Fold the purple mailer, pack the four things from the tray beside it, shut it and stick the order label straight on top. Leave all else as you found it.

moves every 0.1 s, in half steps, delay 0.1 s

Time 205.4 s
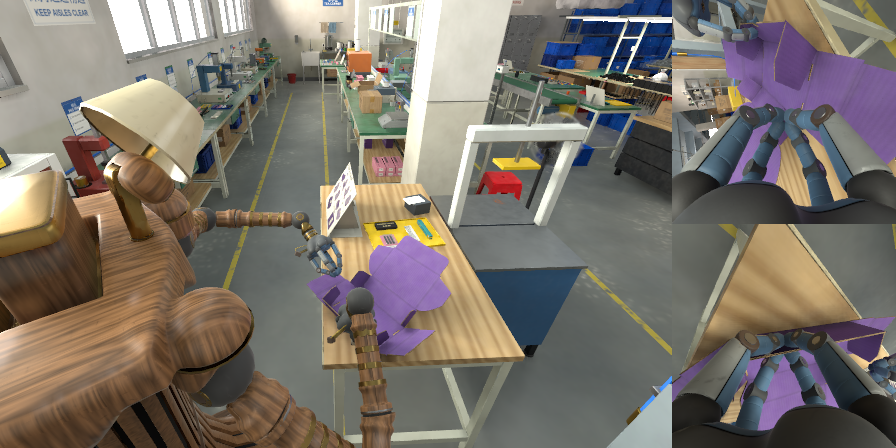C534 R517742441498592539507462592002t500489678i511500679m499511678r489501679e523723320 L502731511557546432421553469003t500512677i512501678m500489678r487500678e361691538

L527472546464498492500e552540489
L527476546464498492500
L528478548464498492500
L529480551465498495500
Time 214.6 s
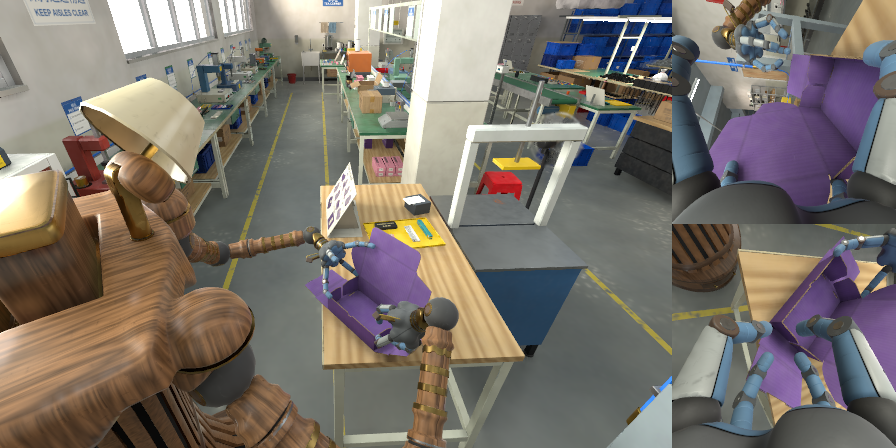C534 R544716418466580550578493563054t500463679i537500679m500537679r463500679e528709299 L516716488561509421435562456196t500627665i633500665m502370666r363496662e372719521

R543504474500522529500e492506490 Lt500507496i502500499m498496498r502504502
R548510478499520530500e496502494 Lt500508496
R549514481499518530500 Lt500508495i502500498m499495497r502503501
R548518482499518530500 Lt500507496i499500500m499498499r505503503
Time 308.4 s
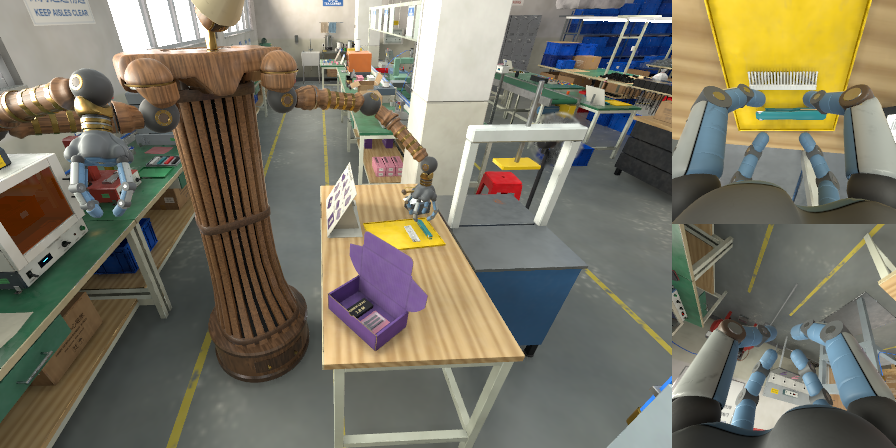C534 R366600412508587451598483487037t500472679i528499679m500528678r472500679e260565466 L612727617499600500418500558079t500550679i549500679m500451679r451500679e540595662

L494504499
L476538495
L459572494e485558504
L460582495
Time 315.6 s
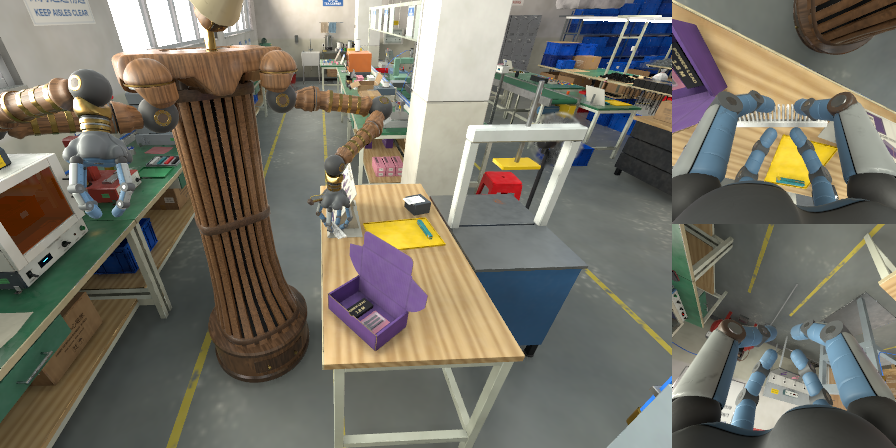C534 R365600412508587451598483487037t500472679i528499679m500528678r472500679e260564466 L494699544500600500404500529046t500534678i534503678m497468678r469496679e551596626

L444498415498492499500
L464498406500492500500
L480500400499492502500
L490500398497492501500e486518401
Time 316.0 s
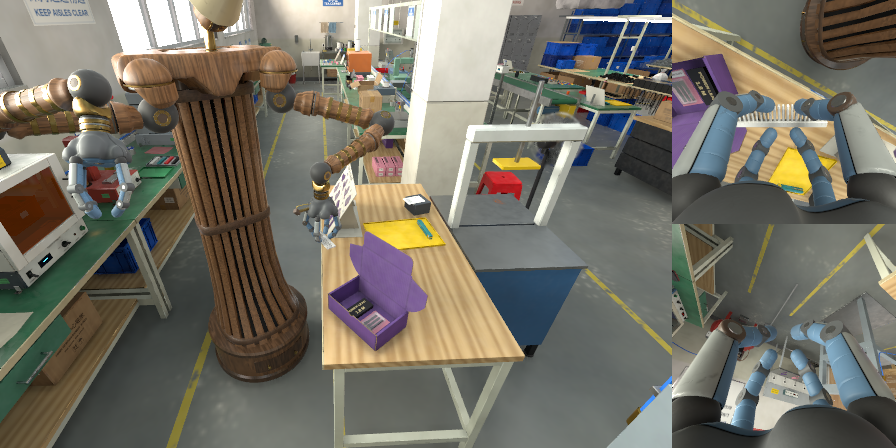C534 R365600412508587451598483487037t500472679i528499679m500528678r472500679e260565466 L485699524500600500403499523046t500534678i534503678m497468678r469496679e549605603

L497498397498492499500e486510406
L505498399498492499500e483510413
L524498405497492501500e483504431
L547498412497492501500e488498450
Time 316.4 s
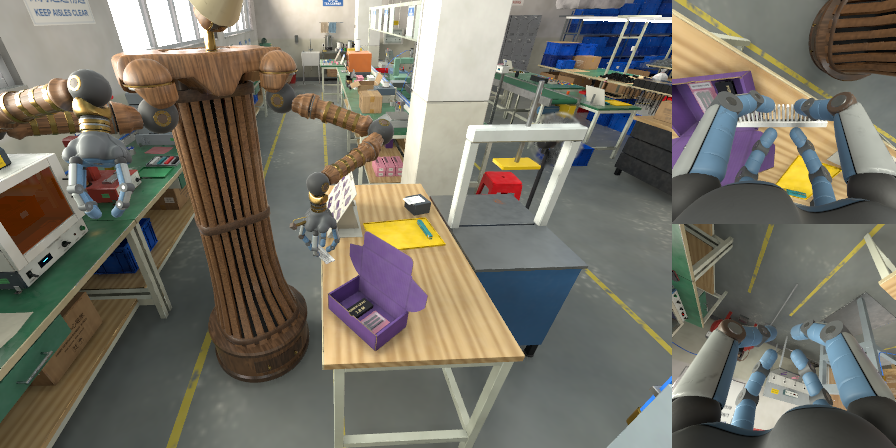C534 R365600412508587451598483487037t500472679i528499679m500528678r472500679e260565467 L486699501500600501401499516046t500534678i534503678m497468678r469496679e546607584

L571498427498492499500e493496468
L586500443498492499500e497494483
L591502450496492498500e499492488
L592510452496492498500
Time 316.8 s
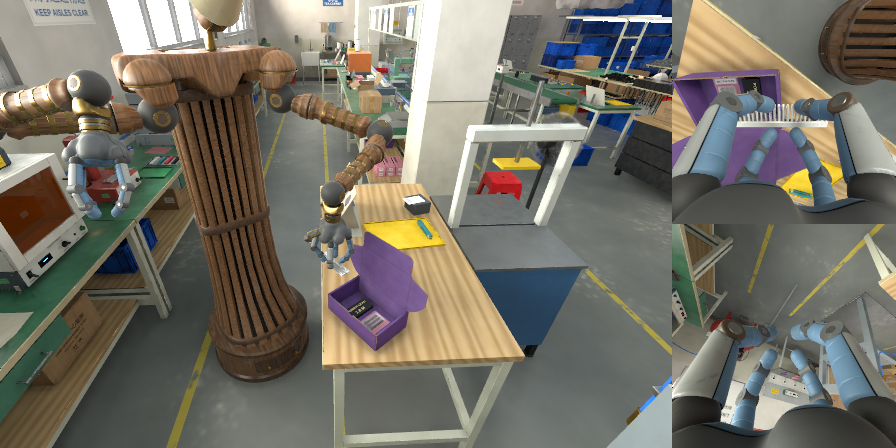C534 R365600412509587451598483487037t500472679i528499679m500528678r472500679e260564467 L503699486499600501401499510046t500534678i534503678m497468678r469496679e545605579

L587528454498494499500
L579548457e485520471
L570566464e481528469
L563576469e477538469
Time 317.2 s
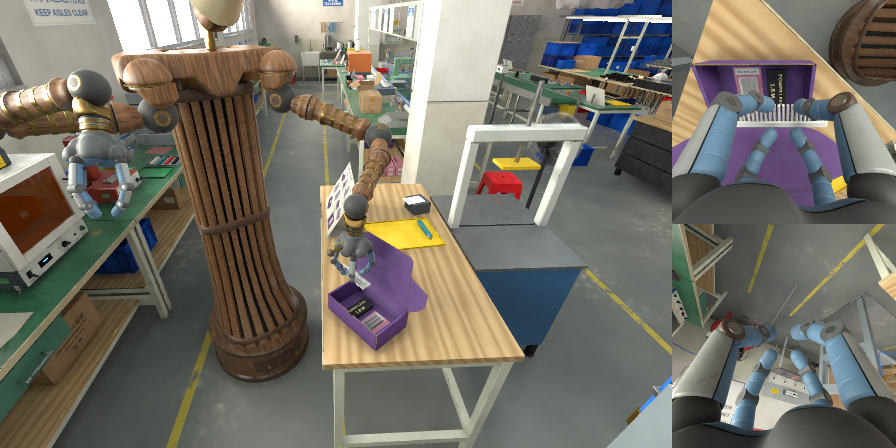C534 R365600412509587451598483487037t500472679i528499679m500528678r472500679e260565467 L518707477499600501400499507046t500534678i534503678m497468678r469496679e543608575

L559582472e472542465
L554578474e470540464
L533548486
L510516498
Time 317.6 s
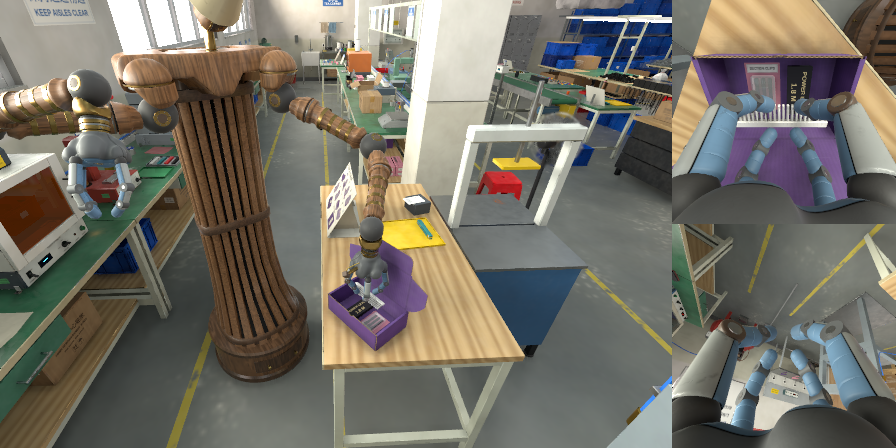C534 R365600412509587451598483487037t500472679i528499679m500528678r472500679e260565467 L530724470499600501400499507046t500534678i534503678m497468678r469496679e536617567

hold
hold
L500498504
hold
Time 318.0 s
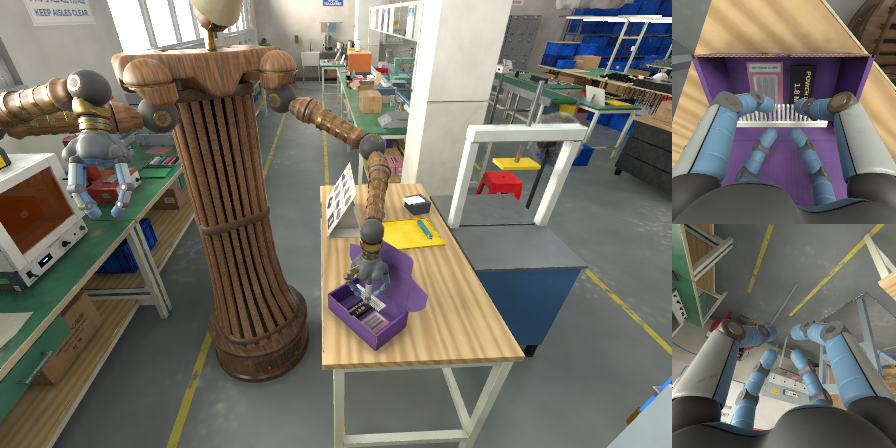C534 R365600412509587451598483487037t500472679i528499679m500528678r472500679e260565467 L530724470500600500400500508046t500534678i534503678m497468678r469496679e537617568

L503500503
hold
L500498504
hold
hold
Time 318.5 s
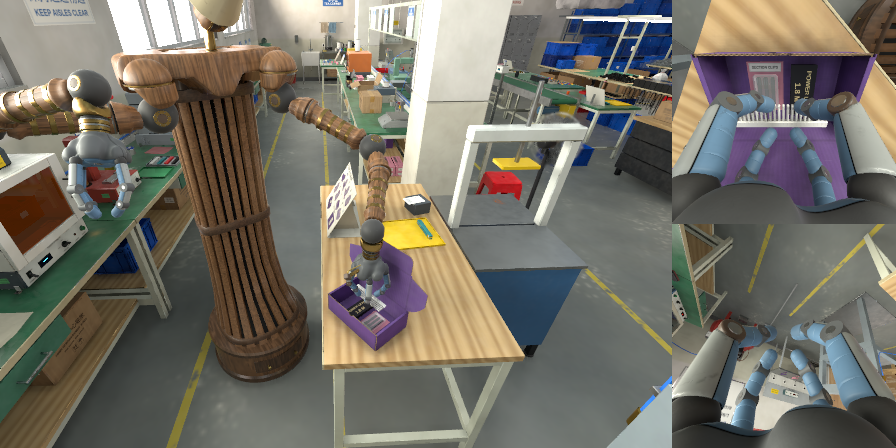C534 R365600412509587451598483487037t500472679i528499679m500528678r472500679e260565467 L531724470500600500400500508046t500534678i534503678m497468678r469496679e537617568

L502536505
L506576507e474540484
L501590507e468546479
L500578504e468542479
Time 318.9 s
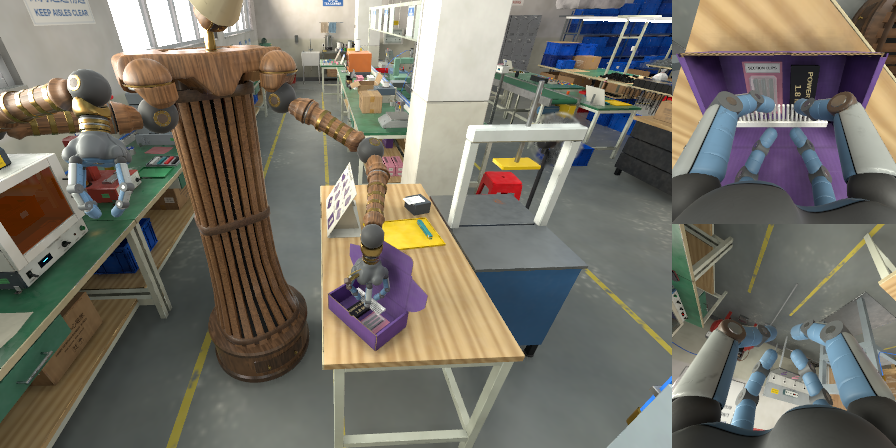C534 R365600412509587451598483487037t500472679i528499679m500528678r472500679e260565467 L531735471500600500400500508046t500534678i534503678m497468678r469496679e533623566

L500562504e473534481
L501540503i491497497
L501518503t500498498i496497498m503502498r503504497
Lt500507500i505497500m503493500r492504499
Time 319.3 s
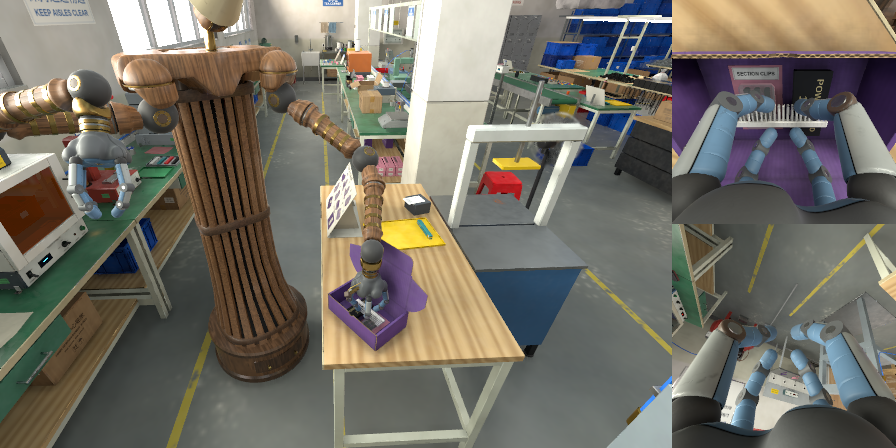C534 R365600412509587451598483487037t500472679i528499679m500528678r472500679e260565467 L531747471500600500400500508046t500534678i534503678m497468678r469496678e529629564

Lt500512500i511497500m503486501r485504500
Lt500512501i512498501m502485502r484503502
Lm500491501r490501501
hold
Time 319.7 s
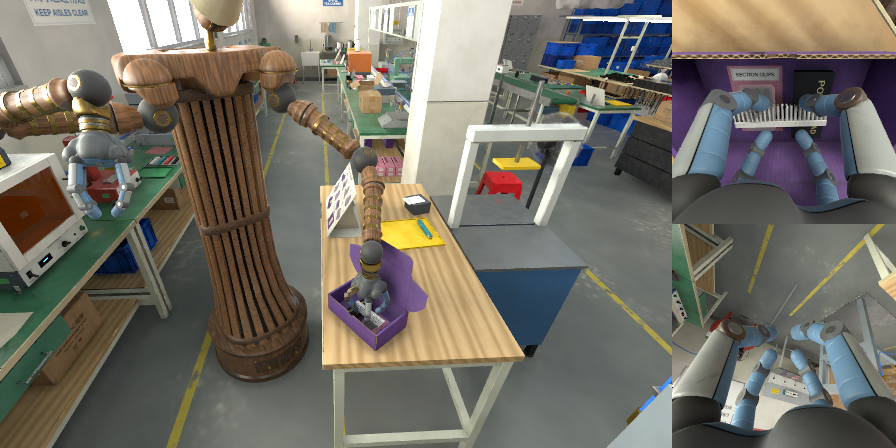C534 R365600412509587451598483487037t500472679i528499679m500528678r472500679e260565467 L531747471500600500400500508071t500546679i545500678m500455679r455500679e529629564

Lr499500500
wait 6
L498494504
L498466504
L501436503t500498500i498500500m500503500r502500500
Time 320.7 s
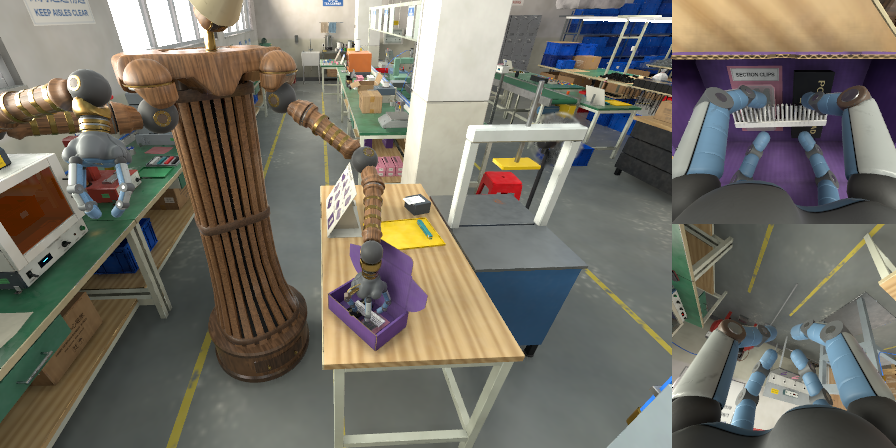C534 R365600412509587451598483487037t500472679i528499679m500528678r472500679e260565467 L531746471500600500400500508074t500547679i547500679m500453679r453500679e530627565

L501414503500498500500t500495500i495500500m500505500r505500500e526456510
L499404502e528448511
L501400503t500499500i498500500r502500500e526450510
L498402504t500496499i493500498m500507498r507500498e523452508
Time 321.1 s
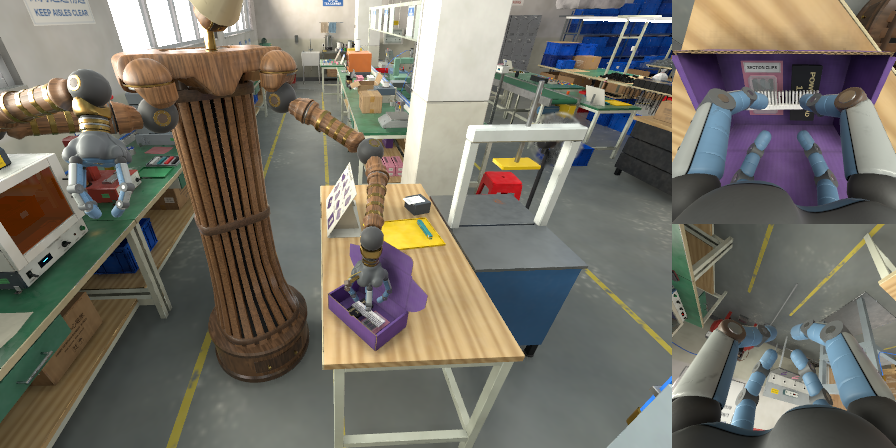C534 R365600412509587451598483487037t500472679i528499679m500528678r472500679e260565467 L531727471500600499400501507065t500542679i543500679m500458679r457500679e537617569

L494402504t500499500i499500500m500501500r501500500e521452507
L481406507t500496499i495500499m500505499r505500499e518454504
L456422519502502501500t500501501i502500501m500498501r498500501e516462512
L429438529e512472512
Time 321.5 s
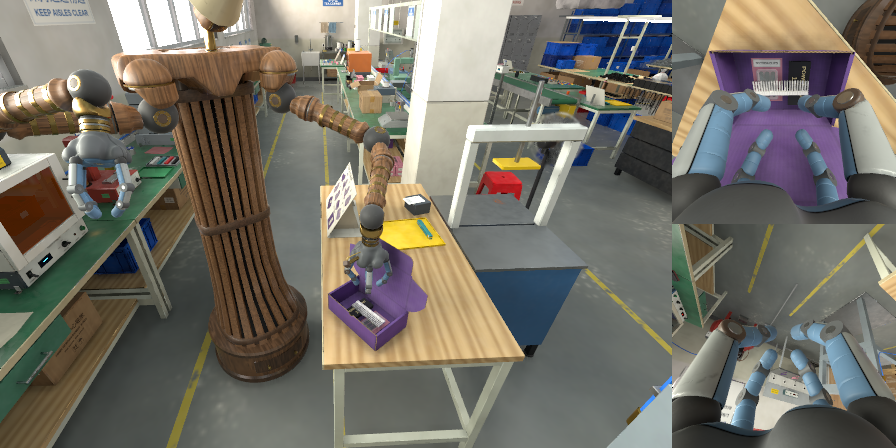C534 R365600412509587451598483487037t500472679i528499679m500528678r472500679e260565467 L528707472501600500400501507059t500540678i539500678m500462678r461500678e542607573

L412458534501504503500e507486510
L405474538501506503500e503498508
L402490545502506501500e501506507
L408498552500508500500e500510509
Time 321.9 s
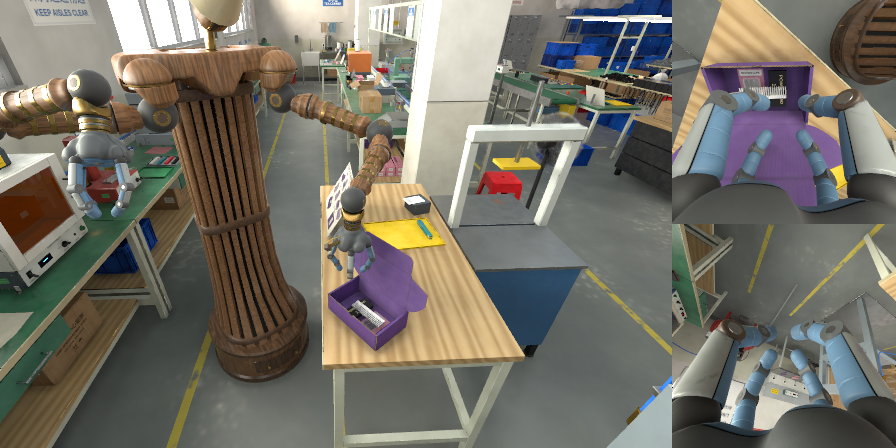C534 R365600412509587451598483487037t500472679i528499679m500528678r472500679e260565467 L509699479500600500401500510062t500541679i541500679m500459679r459500679e544605576

L427500572502508501500e507506528
L447500590501508503500e513502548
L465500600501508503500e516502565
L477500608501508503500e514500570
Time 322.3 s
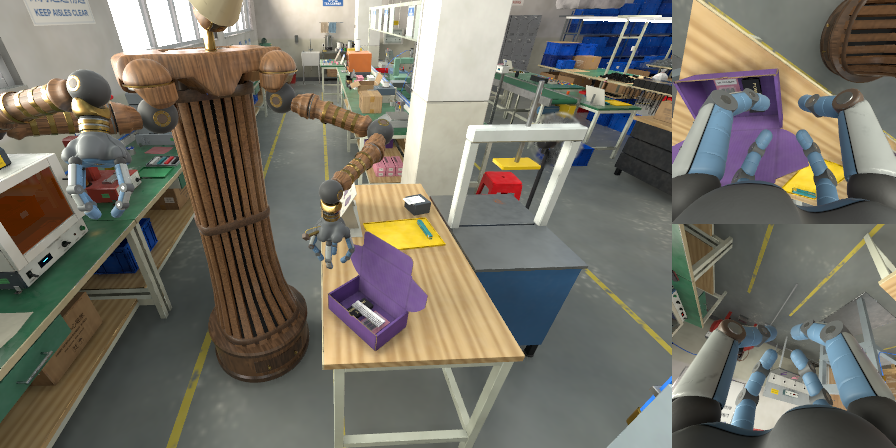C534 R365600412509587451598483487037t500472679i528499679m500528678r472500679e260565467 L495699496501600499401501516063t500541679i541500679m500459679r459500679e547605586

L480500610502508501500e514496575
L481500608502506501500e511494576
L480500605502506501500e509494577
L485500605502508501500e507490580
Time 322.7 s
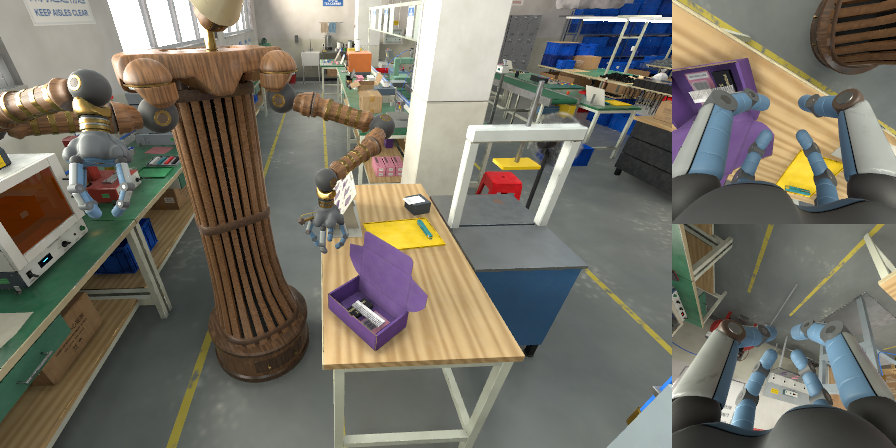C534 R365600412509587451598483487037t500472679i528499679m500528678r472500679e260565467 L491699519500600499402500522063t500541679i541500679m500459679r459500679e550604604

L497500607502508501500e505482586
L515500606502508501500e500474595
L542500594502508501500e498460600
L566500581502508501500e493452600
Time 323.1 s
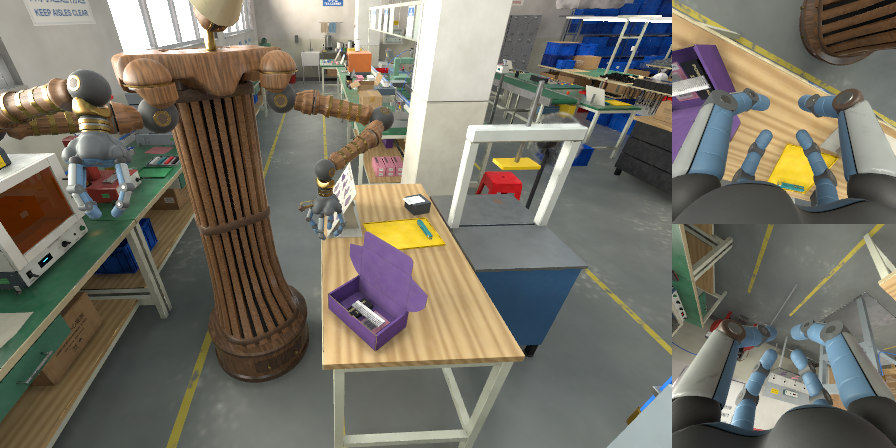C534 R365600412509587451598483487037t500472679i528499679m500528678r472500679e260565467 L492699541500600499404500528063t500541679i541500679m500459679r459500679e550598626

L584500567502508501500e490448594
L590500559502506501500e487448582
L593500556500506500500e483448576
L590500557500506500500e481448564
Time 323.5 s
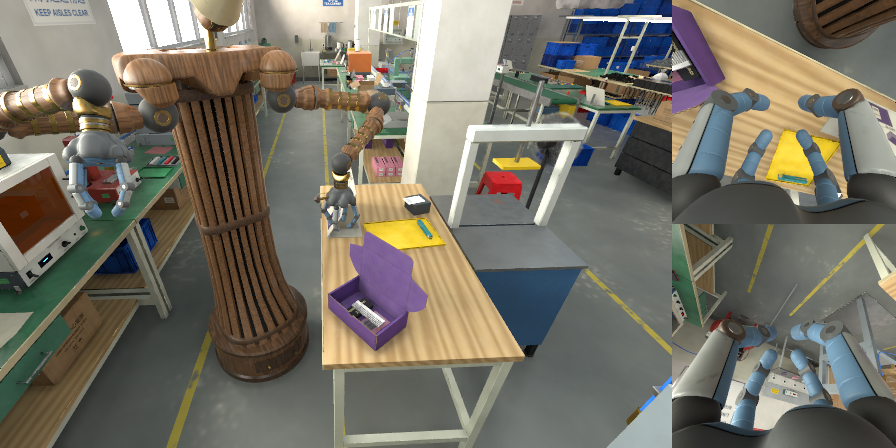C534 R365600412509587451598483487037t500472679i528499679m500528678r472500679e260565466 L510699555500600500406500533063t500541679i541500679m500459679r459500679e547587646

L590498557501506498500
L590498557501508498500
L590498557500508500500e478464547
L590500557500506500500e481466537
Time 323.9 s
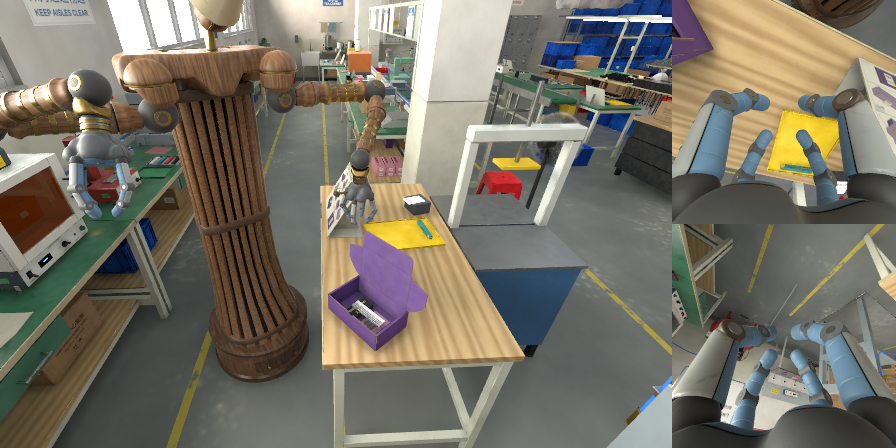C534 R365600412509587451598483487037t500472679i528499679m500528678r472500679e260565466 L530699567500600500408500539063t500541679i541500679m500459679r459500679e543577659

L591500555500506500500e482472534
L589498554500508500500e482476534
L590496557501508498500e484480526
L589500556501506498500e487490523
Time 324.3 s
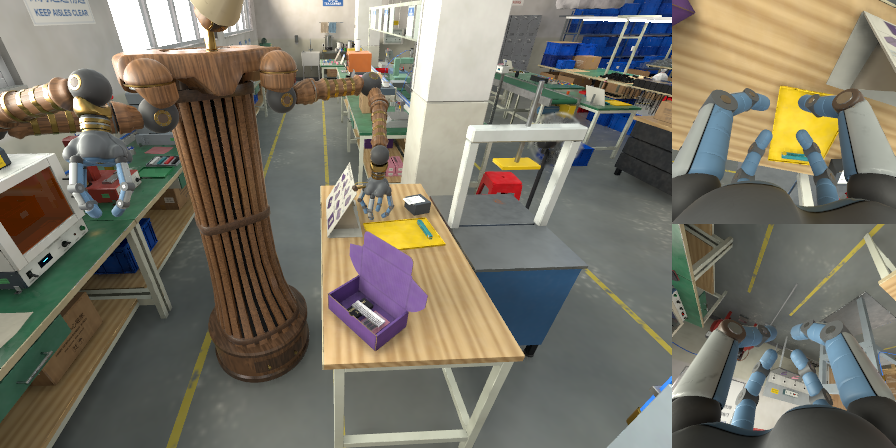C534 R365600412509587451598483487037t500472679i528499679m500528678r472500679e260565466 L551699579499600500410499544063t500541679i541500679m500459679r459500679e539572666

L589498554499506497500e488494521
L591498555499508497500e491496514
L588504558500506500500e493506510
L589498556501506498500e494506508
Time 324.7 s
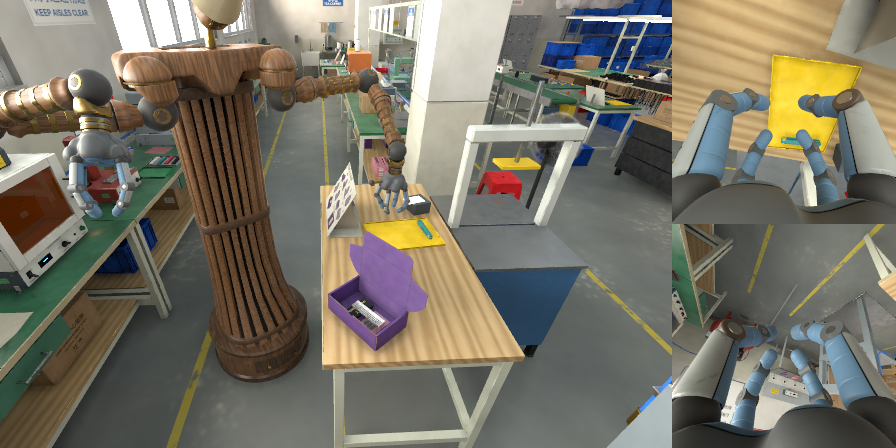C534 R365601412509587451598483487037t500472679i528499679m500528678r472500679e260565466 L571700590499600500412500548063t500541679i541500679m500459679r459500679e536571671

L589496556501508498500e498510504
L589498556501508498500e503518499
L590498557501506498500e505516494
L589502556501506498500
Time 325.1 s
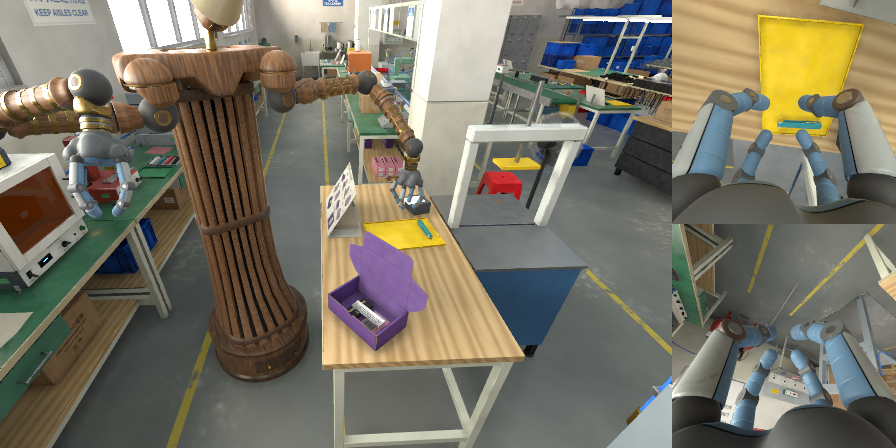C534 R366600412508587451598483487037t500472679i528499679m500528678r472500679e260564466 L591699602499600500415499553063t500541679i541500679m500459679r459500679e536574671

L588506554501508498500
L586514553501506498500e511538481
L579538549501504498500e516550470
L572556544e518562462
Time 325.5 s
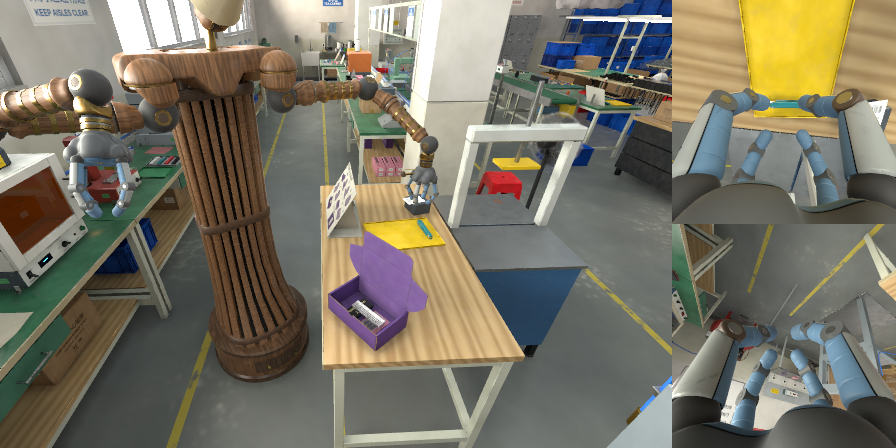C534 R366600412509587451598483487037t500472679i528499679m500528678r472500679e260565466 L611702614499600500418499557063t500541679i541500679m500459679r459500679e538583667

L562572537e516570455
L555582534e515578448
L550584530e516584437
L547578528e512580431
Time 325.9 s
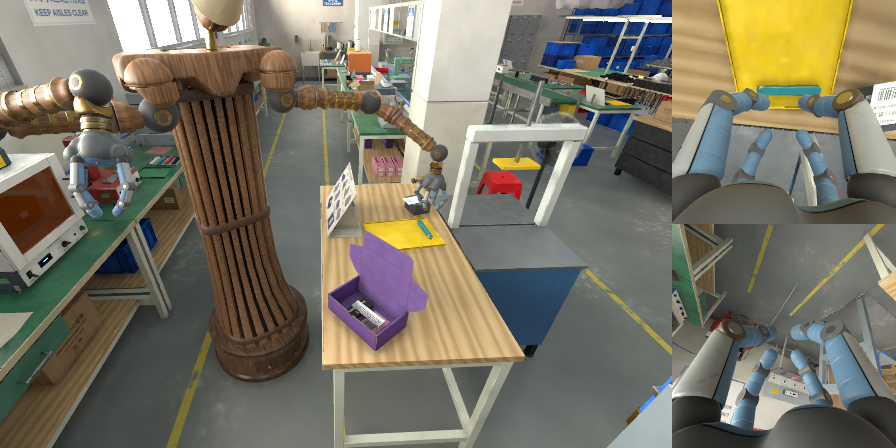C534 R366600412508587451598483487037t500472679i528499679m500528678r472500679e260565466 L625718622498600499418499557063t500541679i541500679m500459679r459500679e541601656

L527550517e505550452
L506518505e502518481
hold
hold
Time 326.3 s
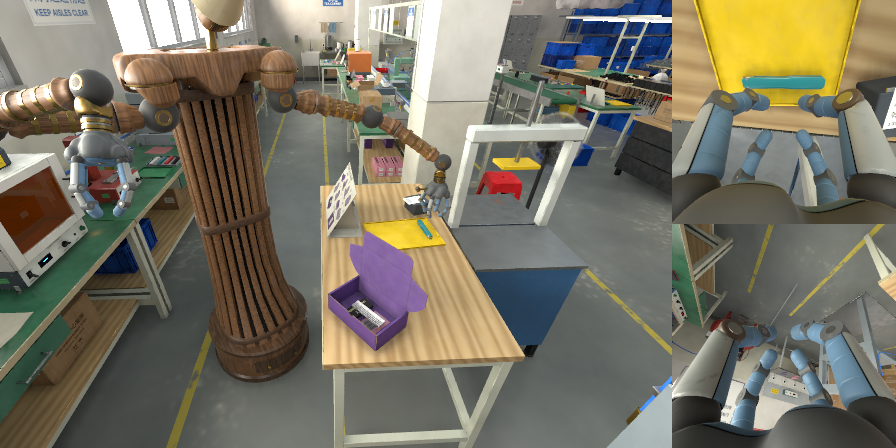C534 R366600412508587451598483487037t500472679i528499679m500528678r472500679e260565466 L630727625499600500418499557063t500541679i541500679m500459679r459500679e542607650

hold
hold
hold
L495500496
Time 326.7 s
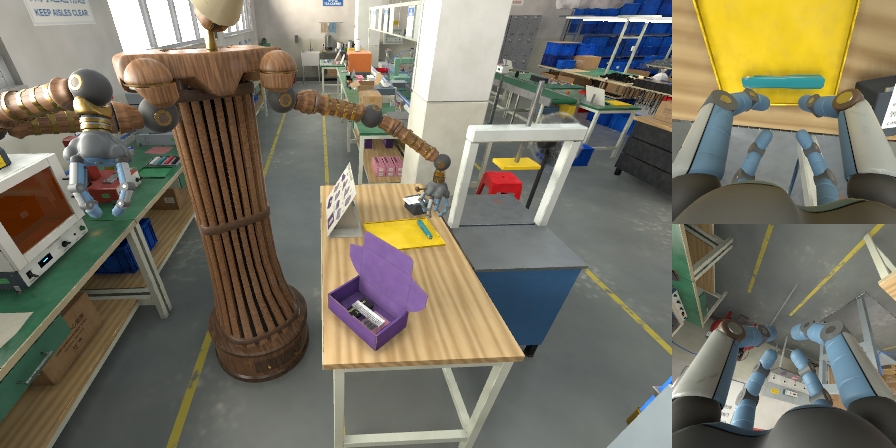C534 R366600412508587451598483487037t500472679i528499679m500528678r472500679e260565466 L630727625500600500418500557063t500541679i541500679m500459679r459500679e542607650

hold
hold
hold
hold
